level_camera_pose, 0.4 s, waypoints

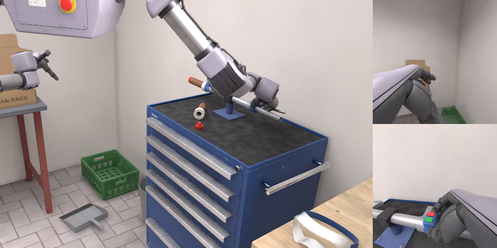R 319 534 1450, -37 72 59, 82 -5 57, 27, tips 13 26 124, 22 67 125, 5 69 125, -12 63 122, -31 62 110. L -555 442 1511, 36 67 65, 61 36 -71, 96, tips 15 12 123, 26 -105 124, 5 -106 125, -16 -106 122, -40 -102 103. Base. Camera 638, 2 40 92, 100 -5 0
R580633613463572559582495557027t500500500i500500500m500500500r500500500l500500500 L361610628536567565561536429096t500500500i500500500m500500500r500500500l500500500 B500500500

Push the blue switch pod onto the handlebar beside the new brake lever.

R580634612464572559582494557033t500496500i500504500m500504500r500504500l499504500 L361610628535568564561536429096
